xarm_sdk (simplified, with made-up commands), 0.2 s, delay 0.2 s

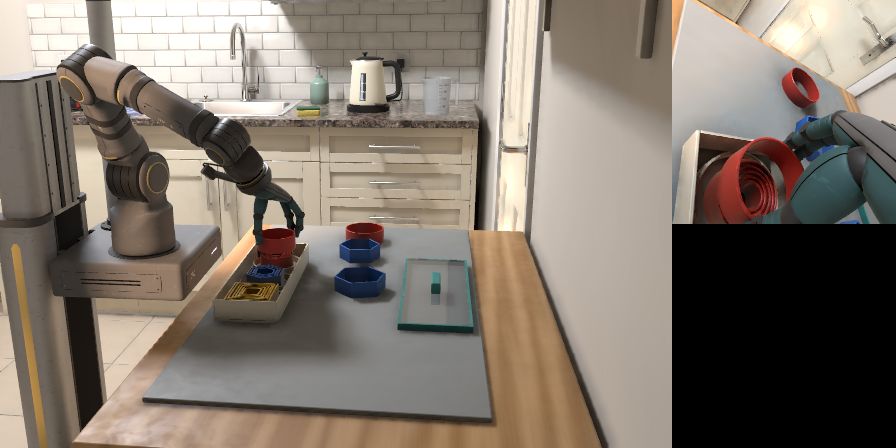R 380 -156 77, 0 -1 -100, 65 76 0, 66, tips 13 1 105, 18 80 106, 3 80 105. Base. Camera 659 -1447 487, -12 95 -28, 99 12 -1
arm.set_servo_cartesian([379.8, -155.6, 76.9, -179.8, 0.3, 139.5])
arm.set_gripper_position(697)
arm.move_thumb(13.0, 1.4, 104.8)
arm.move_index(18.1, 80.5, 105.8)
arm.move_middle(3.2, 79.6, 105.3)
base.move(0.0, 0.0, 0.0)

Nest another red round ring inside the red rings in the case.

arm.set_servo_cartesian([380.4, -157.1, 64.8, -179.3, -0.3, 139.5])
arm.set_gripper_position(542)
arm.move_thumb(13.1, 8.8, 105.3)
arm.move_index(17.9, 75.9, 106.5)
arm.move_middle(3.3, 76.5, 105.3)
base.move(0.0, 0.1, 0.0)
